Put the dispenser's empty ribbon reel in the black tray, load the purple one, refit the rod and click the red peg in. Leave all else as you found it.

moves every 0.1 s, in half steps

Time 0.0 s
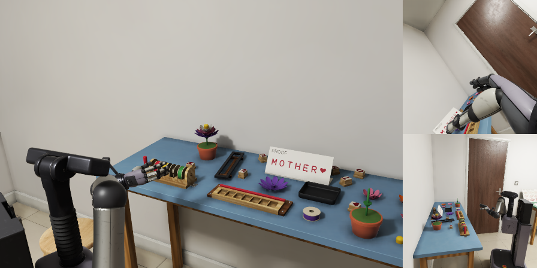C521 R463642547573486567563475426081t513490603i518589604m503590605r489590602e441629472

hold
R500498500
R500492500e500494500
R500484500e500486500
R500476500e500476500
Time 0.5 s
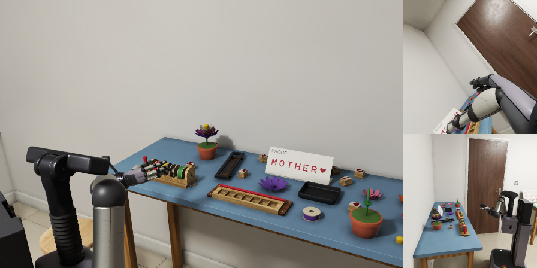C521 R463640547573486567563475426081t513490603i518589604m503590605r489590602e441628471

R500468500e500468502
R500462500e500460502
R500454500e500454500
R500446500e500450498
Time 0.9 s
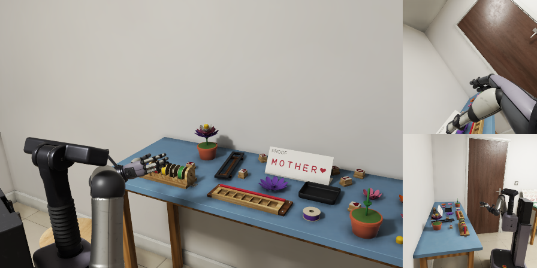C521 R463633547573486567563475426081t513490603i518589604m503590605r489590602e441622471

R500438500e499448496
R498438500e499448496
R498444500e500450498
R500450500e500450500
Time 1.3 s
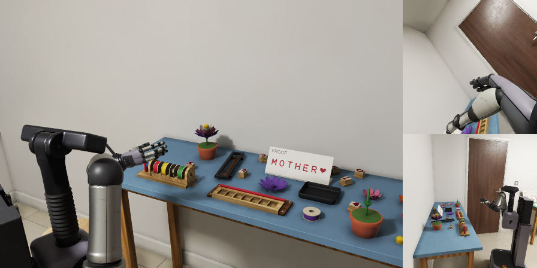C521 R462623546573486567563475426081t513490603i518589604m503590605r489590602e441613471

R500450500e500450502
R500450500e500448502
R500448500e500448502
R500448500e500448500
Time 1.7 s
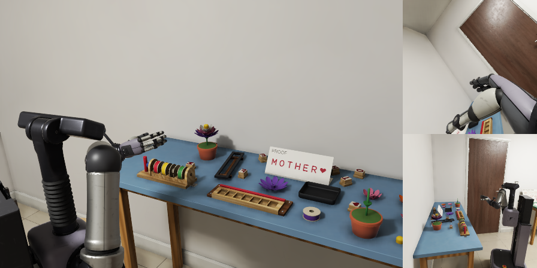C521 R462614546573486567563475426081t513490603i518589604m503590605r489590602e441604471

R500448502e500450500
R500450500e500450500
R500448500e500450500
R500450500e500450500
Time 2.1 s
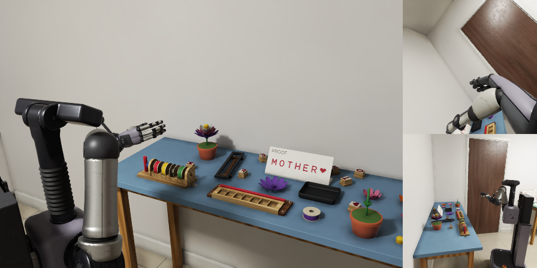C521 R463605547573486567563475426081t513490603i518589604m503590605r489590602e441595471

R500450500e500450500
R500450500e500450500
R500450500e500450500
R500450500e500450500
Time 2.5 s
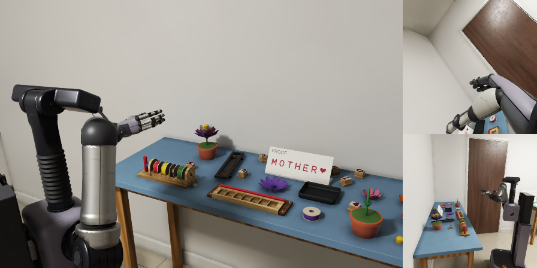C521 R463596547573486567563475426081t513490603i518589604m503590605r489590602e441586471

R500450500e500450502
R500450500e500450502
R500448500e500450500
R500452500e500450502
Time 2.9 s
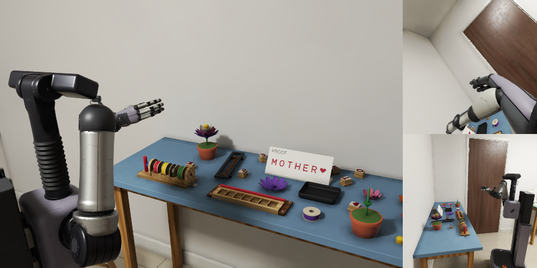C521 R463587547573486567563475426081t513490603i518589604m503590605r489590602e441577471

R500450500e500448500
R500448500e500448500
R500448502e500448500
R498446500e500448500
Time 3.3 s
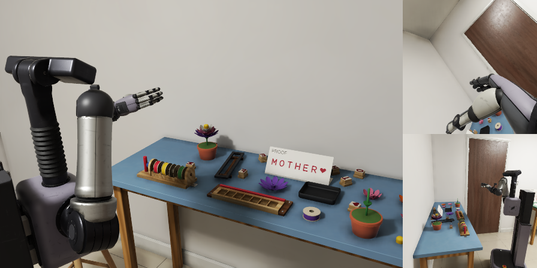C521 R463578547573486567563475426081t513490603i518589604m503590605r489590602e441568471

R498446500e500448500
R500446500e500448500
R500448500e500448500
R500450500e500448502
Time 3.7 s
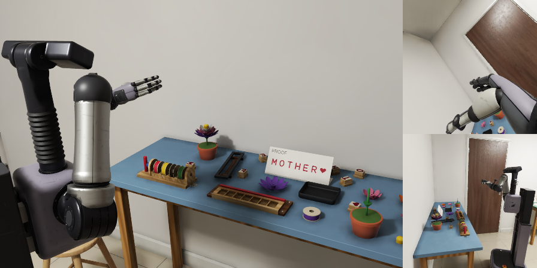C521 R463569547573486567563475426081t513490603i518589604m503590605r489590602e441559471

R500450500e500448502
R500448500e500448502
R500446500e500448500
R500446500e500448500
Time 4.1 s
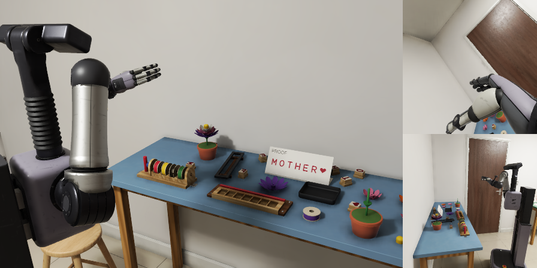C521 R463560547573486567563475426081t513490603i518589604m503590605r489590602e441550471

R500448500e500448500
R500450500e500448502
R500452500e500448502
R500458502e501450504
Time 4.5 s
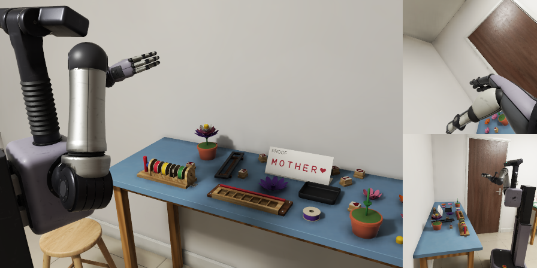C521 R463553546573486567563475426081t513490603i518589604m503590605r489590602e441541471

R500466502e501460504
R500476500e500470502
R500484500e500482500
hold
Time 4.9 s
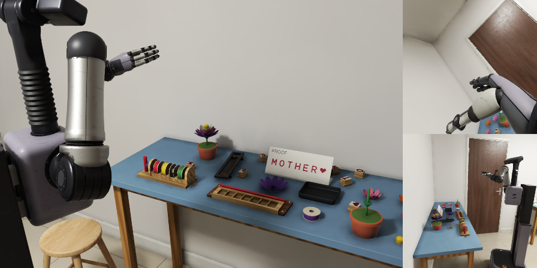C521 R463548547573486567563475426081t513490603i518589604m503590605r489590602e441535472

hold
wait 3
Ri501500500r500489501
Rm501500500r500467495
Ri502500500m502500500r501449473
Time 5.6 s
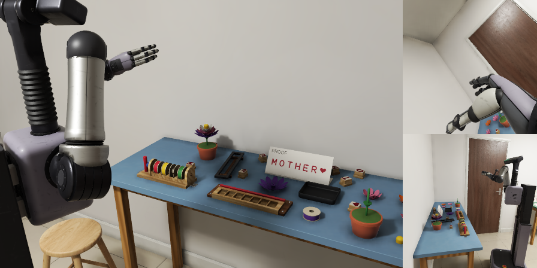C521 R463548547573486567563475426081t513490603i519589604m504590605r489567601e441535472

Rr502457458
Rr502478460
hold
hold
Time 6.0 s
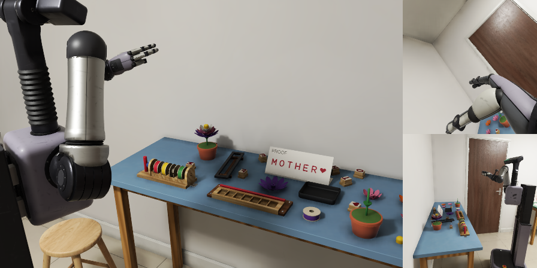C521 R463548547573486567563475426081t513489603i520589604m505590605r492534557e441535472

hold
B500504504
B499515513
B499528524
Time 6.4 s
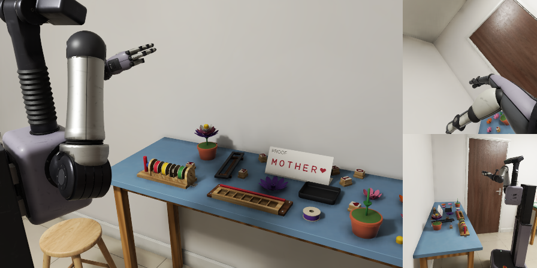C521 R459547550571486569565475428081t513489603i520589604m505590605r492533556e439535474

B498540535
B497550543
B496557549
B496561553
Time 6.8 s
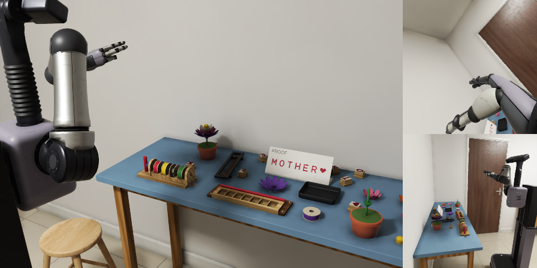C521 R429548575561486578574475438081t513489603i520589604m505590605r492533556e423535495

B495562554
B495559552
B496554547
B497546540
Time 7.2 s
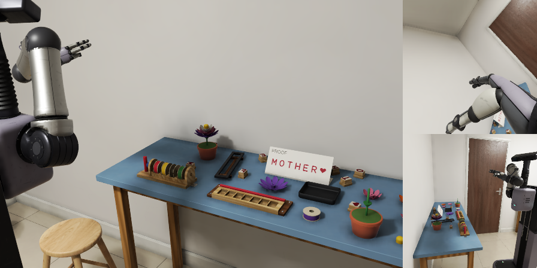C521 R393548597549486586582474449081t513489603i520589604m505590605r492533556e400535516

B498535531
B499523521
B500510509
hold
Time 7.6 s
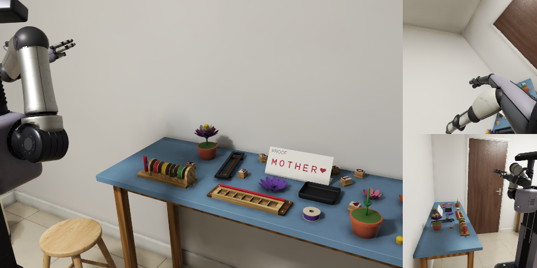C521 R381548602544486589585475454081t513489603i520589604m505590605r492533556e389535524

hold
hold
hold
hold
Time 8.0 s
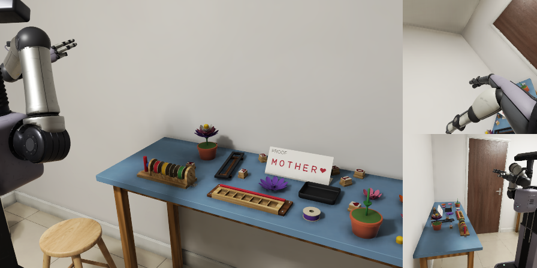C521 R382548602544486589585475454081t513489603i520589604m505590605r492533556e389535524

hold
hold
R508512502494496499500t500503501i500495501m500497500
R515528506486494499500t500511501i500486501m500488500
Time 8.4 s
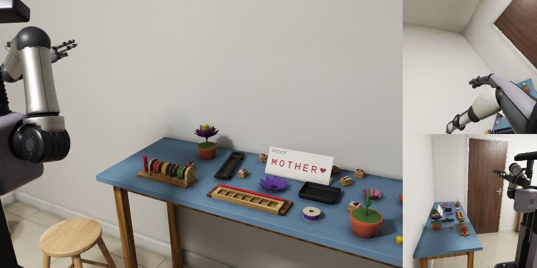C521 R382549602543488589585474455081t513491604i520586605m505588605r492533556e389535524

R526548510476488496500t500511501i500486501m500488500
R538564513470484495500t500512500i500489500m500488500
R544576515465482493500t500510500i500489500m500488500
R547582518460480494500t500512500i500489500m500488500
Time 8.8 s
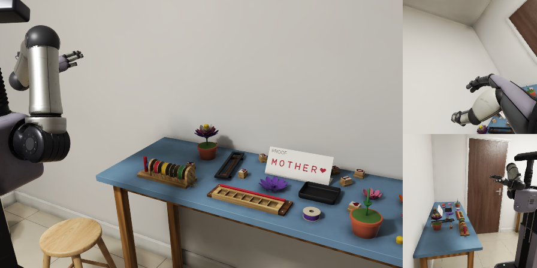C521 R388560605534503594588464469052t513506605i520569606m505571605r492533556e396534524

R547584518460480494500t500514500i500489500m500488500
R547586520458480494500t500512500i500495500m500489500
R547586520458480494500t500508500i500495500m500495500
R547586520458480494500t500503500m500496500
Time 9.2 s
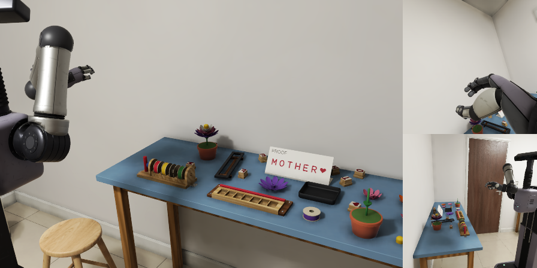C521 R396576608523525594589455490029t513519605i520560606m505560605r492533556e405535525

R545586519458480494500t500502499i500497499m500498499r500500499
R545586519458480494500t501511497i499493498m500493498r500500498
R545584519460478494500t500501500i500499500m500499500r500501500
R547584520460478494500i500501501m500501501
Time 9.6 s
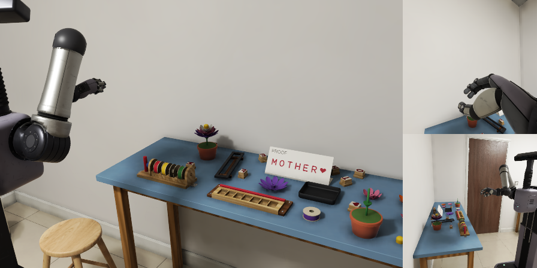C521 R404592612513547587587452512020t513524604i519556605m505556605r492534555e413537526

R547584520460478494500r500500501
R546586522458480494500
R544586521458480494500
R544586523458480494500
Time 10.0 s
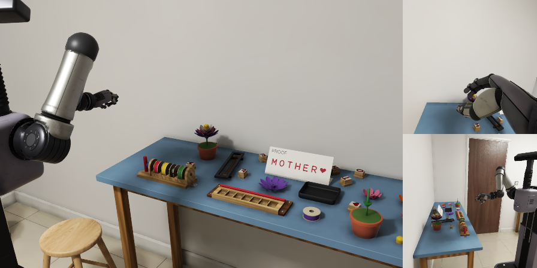C521 R412608615505567574582455535025t513520604i520558606m505558605r492534556e421541528

R544586521458478494500
R546584522460480494500
R546584522460480494500
R544586523461480493500
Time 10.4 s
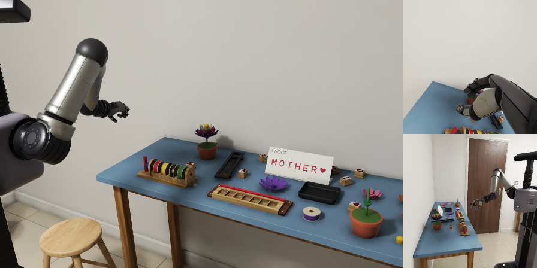C521 R420624618500583556575463555025t513520604i520558606m505558605r492534556e426545531

R544586523459478492500
R544586523458478494500
R544586523460480494500
R544588523460480494500
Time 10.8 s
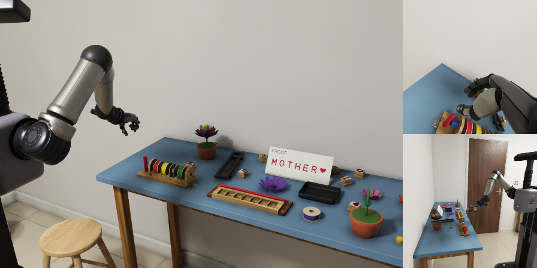C521 R428640622497594534566476571025t513520604i520558606m505558605r492534556e427551537

R544588523461480493500
R541586524461480493500
R538578522463480493500e443546564
R532566522468482494500e462552555
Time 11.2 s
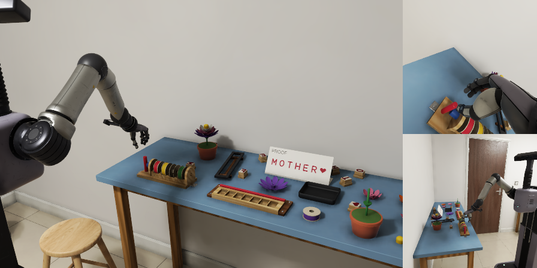C521 R436655625499600510556493583025t513520604i520558606m505558605r492534556e420558548

R522550518476486496500
R516534512484490498500
R509520504
R504508501496498499500
